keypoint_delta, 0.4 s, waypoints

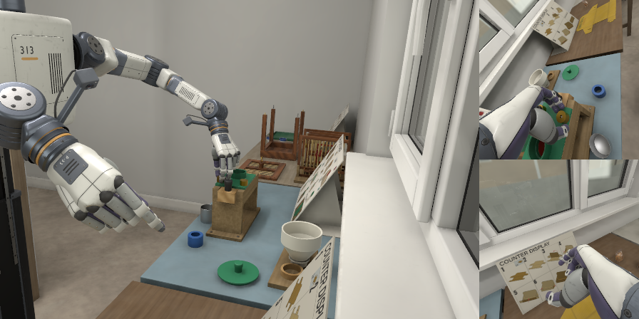R -120 230 502, 61 71 35, 49 0 -87, 40, tips 15 9 124, 15 85 125, 6 44 74, -10 40 66, -22 39 59. L -42 402 1184, 0 100 1, -45 -1 89, 31, tips 15 -24 124, 24 -70 125, 7 -70 125, -10 -40 64, -21 -39 59. Base. Camera 585, 1 28 96, 100 -5 0

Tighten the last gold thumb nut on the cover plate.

R500500500503501496499501504t500500500i500500500m500500500r500500500l500500500 L499500500483501482519500512t500500500i500500500m500499500r500500501l500500501 B500500500
